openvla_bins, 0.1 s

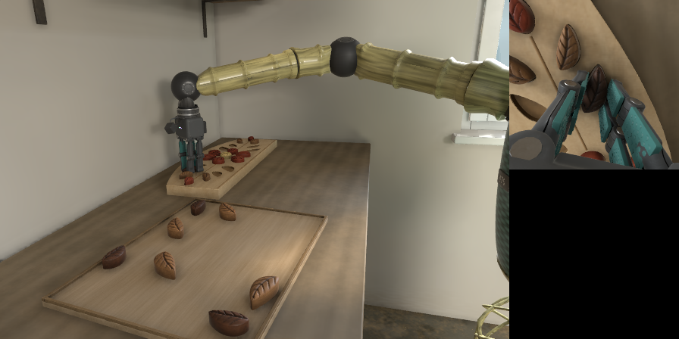R -188 -12 1156, 2 96 28, -60 -22 77, 25. Base. Camera 362, -2 -96 -29

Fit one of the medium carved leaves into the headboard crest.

128 128 128 128 128 128 91 128 128 128
